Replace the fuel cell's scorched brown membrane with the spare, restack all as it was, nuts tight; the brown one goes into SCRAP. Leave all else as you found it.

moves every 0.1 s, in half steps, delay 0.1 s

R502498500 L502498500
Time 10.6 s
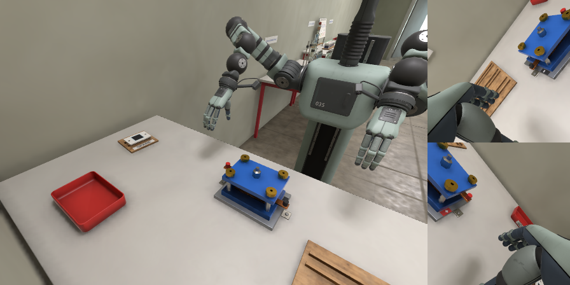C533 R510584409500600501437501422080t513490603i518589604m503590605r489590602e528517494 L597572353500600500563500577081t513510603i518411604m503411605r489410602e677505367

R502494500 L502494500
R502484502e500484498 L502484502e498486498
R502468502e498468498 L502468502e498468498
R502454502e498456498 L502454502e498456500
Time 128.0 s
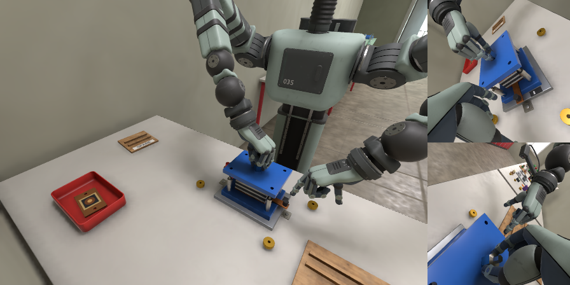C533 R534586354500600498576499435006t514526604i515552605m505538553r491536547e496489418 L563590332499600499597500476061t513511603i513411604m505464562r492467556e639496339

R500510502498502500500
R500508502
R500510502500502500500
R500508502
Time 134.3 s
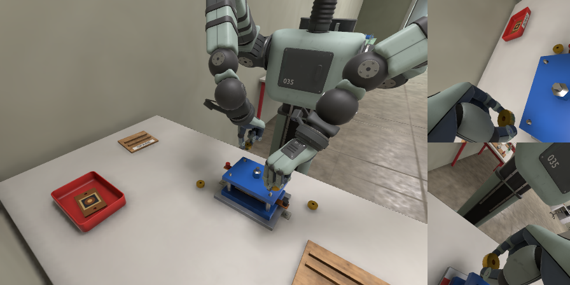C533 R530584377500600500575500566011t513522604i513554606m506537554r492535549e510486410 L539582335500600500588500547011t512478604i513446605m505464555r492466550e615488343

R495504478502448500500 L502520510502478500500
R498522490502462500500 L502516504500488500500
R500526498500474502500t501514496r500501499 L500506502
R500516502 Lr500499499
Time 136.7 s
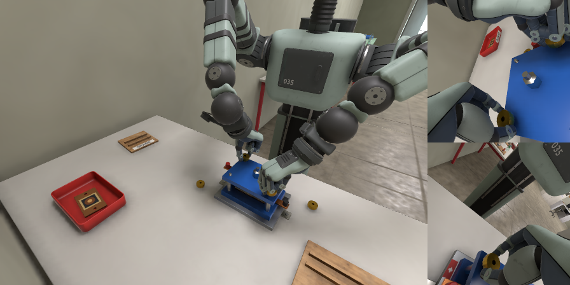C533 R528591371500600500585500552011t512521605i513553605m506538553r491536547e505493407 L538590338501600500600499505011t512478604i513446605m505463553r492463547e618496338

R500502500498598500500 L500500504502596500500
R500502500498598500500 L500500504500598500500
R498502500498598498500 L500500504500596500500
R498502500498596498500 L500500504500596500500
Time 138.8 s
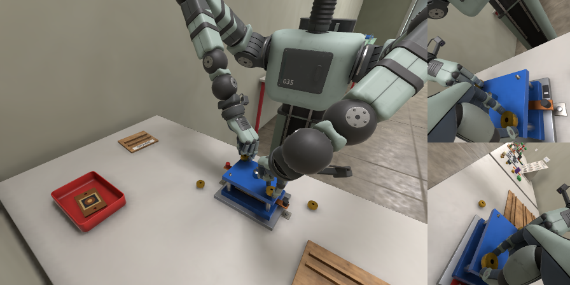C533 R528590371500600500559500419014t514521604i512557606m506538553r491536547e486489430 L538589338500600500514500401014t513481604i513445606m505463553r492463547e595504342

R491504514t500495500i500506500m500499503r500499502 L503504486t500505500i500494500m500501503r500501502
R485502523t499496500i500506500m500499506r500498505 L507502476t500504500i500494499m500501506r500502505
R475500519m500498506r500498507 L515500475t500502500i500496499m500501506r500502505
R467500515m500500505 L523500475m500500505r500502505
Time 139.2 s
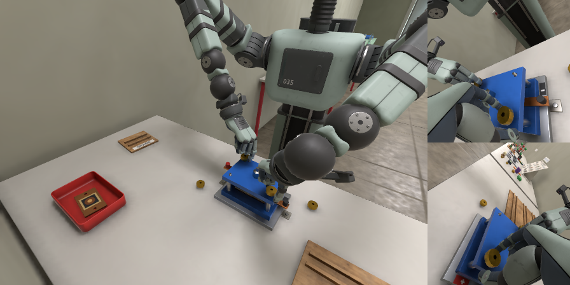C533 R526590373500600500559500419022t513517604i512567606m506537556r492535549e485490433 L539589336500600500513500401022t513484604i512435606m505464556r492465549e594506341

R463500522i501491499m500500504r500500504e478510535 L524500463i501507500m500500504r500501504
R468502539i502486499 L514500451i501512500
R500502550i503484499 L484500455i500519500r500500502
R530500543 L453498472i498521499
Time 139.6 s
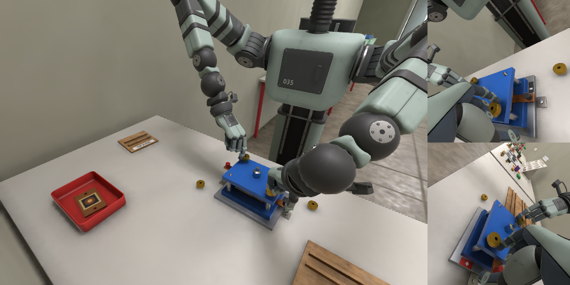C533 R519590378500600500559500419023t513516604i512567605m506537561r492534555e481491440 L543590329501600501513501401028t513484604i516424605m505464561r492466554e596508340

R547500516i500499501 L448500510i499508499
R553500488i499503501 L460500536i499499500
R537498470 L492498546i499496501
R510498462 L520496539
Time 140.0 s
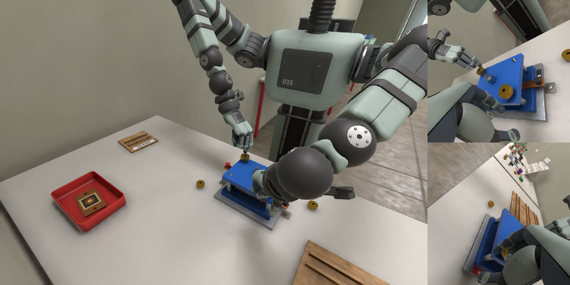C533 R527591382500600500559500419020t513516604i513560605m506537562r492534555e483489438 L533590329500600500514500401019t513484604i513442605m505464562r492466555e590514341

R487498469 L533496524i500498500
R475498479 L536500508i500499500
R465498486 L534502496
R458500494 L533500485i502505500
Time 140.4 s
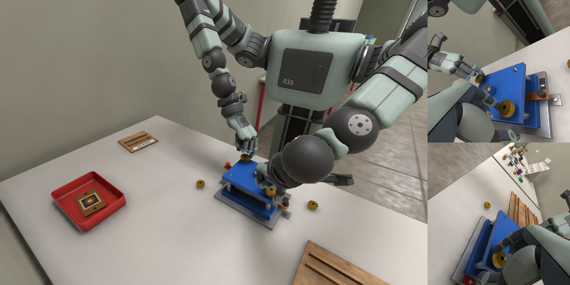C533 R528590376501600501560500420022t513516604i514565606m506537562r492534555e484490434 L538589334500600500514500401023t513484604i511433605m505464562r492466555e594507341

R457502516i498489499 L524500465t499500500i502510499
R464502538i500484499 L512500451i502514499
R496502554i502482499 L482500455i501519499
R528500547i502487499 L453498474i499516498
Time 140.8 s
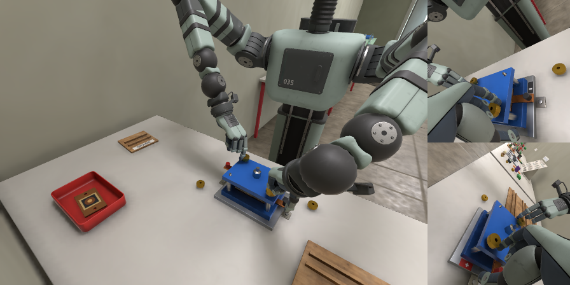C533 R520591377500600500559500419023t513516604i511567605m506537562r492534555e481491439 L543590329501600501513501401025t513484604i515430606m505464562r492466555e596508340

R547500518i500499500 L450500510i499502500
R553500488i500504501 L462498536i498496501
R535498470 L492498544i499494501
R510498462i500503501 L518498537
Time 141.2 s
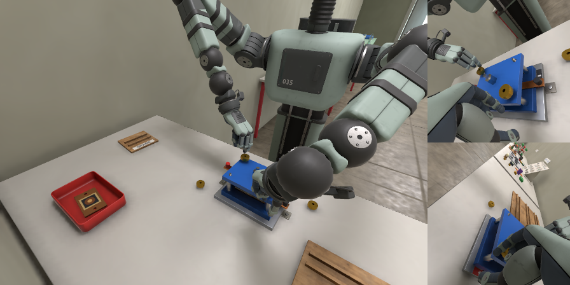C533 R527591382500600500559500419019t513516604i513559605m506537562r492534555e483489437 L533590329500600500514500401019t512484604i513441605m505464562r492466555e590514341

R487498469 L533498522
R475498481i500501500 L536498510
R465500486 L536500498
R458500494 L533500485i502506500
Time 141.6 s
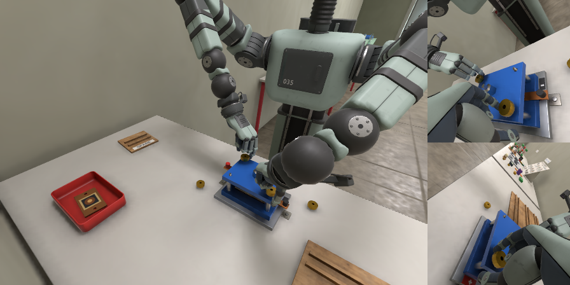C533 R528590376501600501560500420022t513516604i515565606m506537562r492534555e485490433 L538590334500600500514500401023t512484604i511433605m505464562r492466555e593507341

R457502516i497489499 L522500465i502510500
R462502538i499484499 L510500450i501514499
R496502552i502481499e482504539 L480500455i500518499
R530500547e493500518 L453498476i499513498
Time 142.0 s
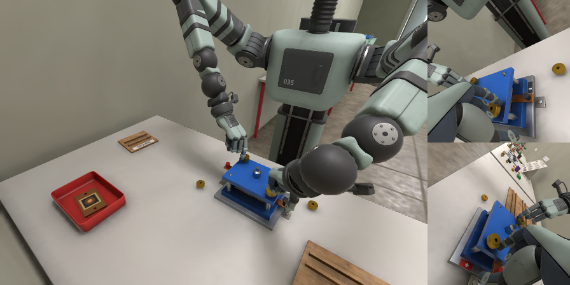C533 R520591377500600500559500419023t513516604i511568605m506537562r492534555e482490439 L543590328501600501513501401024t512484604i515432606m505464562r492466555e596508340

R547500520i501500500 L451500510i499500500
R554498490i500504501 L464498536i499496500
R535498470 L492498544i499495501
R510498460 L518498537
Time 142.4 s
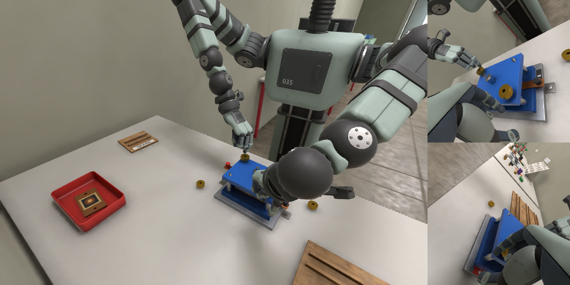C533 R527591382500600500559500419019t513516604i513560605m506537562r492534555e483489437 L533590329501600500514500401019t512484604i513441605m505464562r492466555e590514341

R485498467i500501500 L533498522
R473500481 L536498510
R464500488 L536500498i501501500
R460500496 L531500485
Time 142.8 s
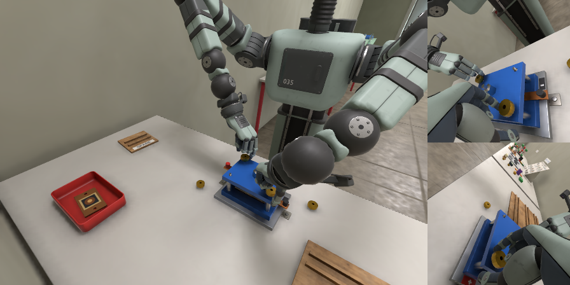C533 R527591376501600501560500420023t513516604i515566606m506537562r492534555e484490433 L538590334500600500514500401023t512484604i511433606m505464562r492466555e593507341

R457502516i498488499 L522500465i502509499
R464502538i499484499 L510500450i502514499
R496502554i502482499 L482500453i500519498
R528500547i502489499 L453498474i499518498
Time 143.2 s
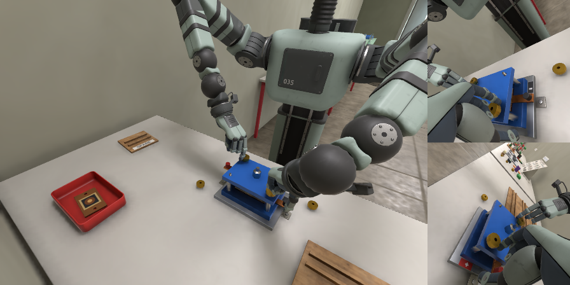C533 R520591377500600500559500419023t513516604i511567605m506537562r492534555e482491439 L543590329501600501513501401025t512484604i516429606m505464562r492466555e596508340

R547500518i501500500 L451500510i499503500
R554500490i500504501 L462498534i499496501
R535498472 L492498544i499494501
R508498462 L518498539
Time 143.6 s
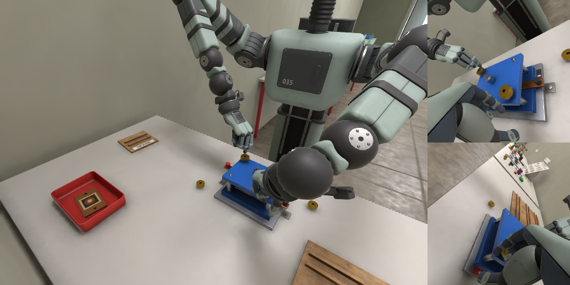C533 R527591382500600500559500419019t513516604i513559605m506537562r492534555e483489437 L533590329500600500514500401019t512484604i513442605m505464562r492466555e590514341

R485498467i500501500 L533498522
R475500479 L536498508
R465498486 L536500498
R458500494 L533500485
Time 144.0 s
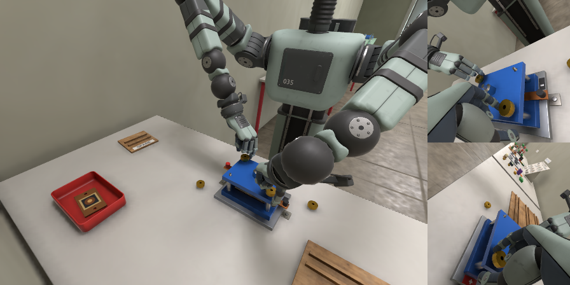C533 R528591376501600501560500420022t513516604i515565606m506537562r492534555e485490433 L538590334500600500514500401023t512484604i511433605m505464562r492466555e593507342

R455502514i497489499 L522502463i502509500
R462502538i499484499 L508500450i501513499
R496502554i501481499 L480498455i499517499
R530500549i502487498 L453498478i499513498
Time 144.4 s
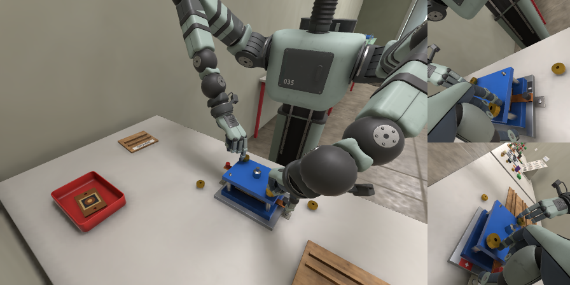C533 R520591377499600500559500419023t513516604i511568605m506537562r492534555e482490439 L543590328501600501513501401024t512484604i515432606m505464562r492466555e596508340

R549498518i501499500e507498484 L451500512i499501500
R555498488i500504501 L464500534i499496501
R535500470i500505501 L492498542i499495501
R508500462 L518498537
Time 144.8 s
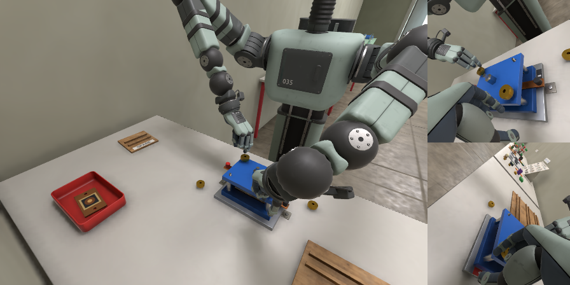C533 R528591382500600500559500419019t513516604i513559605m506537562r492534555e483489437 L533590329500600500514500401019t512484604i513441605m505464562r492466555e590514341

R485498469 L533498522
R475498479i500501500 L534498510
R477498487 L524500503
L514500499
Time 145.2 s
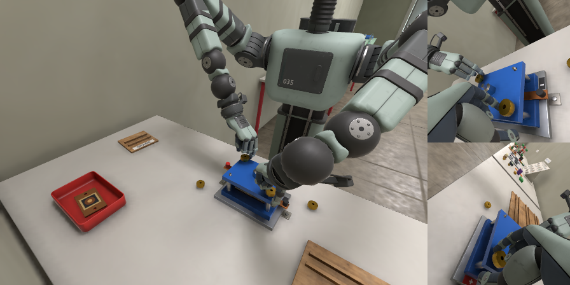C533 R528591376501600501560500420022t513516604i515565606m506537562r492534555e484490433 L538590334500600500514500401023t512484604i511433606m505464562r492466555e593507342

Ri497491500 Li502508499
Ri498489499 Li503509499
Ri499487499 Li503511499
Ri500486499 Li503512499
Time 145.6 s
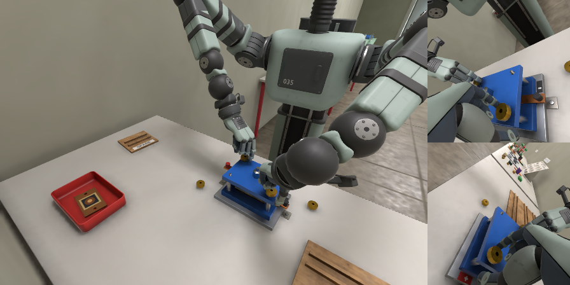C533 R526591374500600500560500420025t513516604i512570606m506537562r492534555e484490433 L539590335500600500514500401024t512484604i511431605m505464562r492466555e594507341

Ri501484498 Li502513499
Ri501483498 Li502514498
Ri501482498 Li501515498
Ri502481497 Li501516498
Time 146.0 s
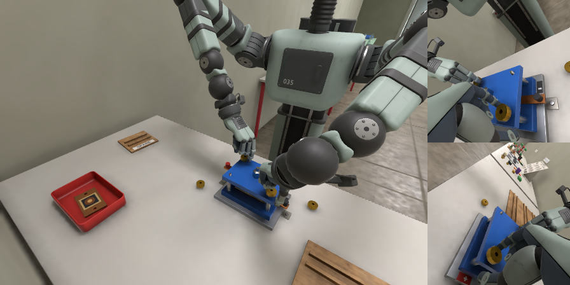C533 R526591374500600500560500420024t513516604i511569606m506537562r492534555e484490433 L539590335500600500514500401024t512484604i513432605m505464562r492466555e594507341

Ri502480497 Li502517498
Ri503479497 Li502518498
Ri503478496 Li502519497
Ri503477496 Li502519497
Ri503477495 Li502520496
Ri504476495 Li503520496
Ri504475494 Li503521496
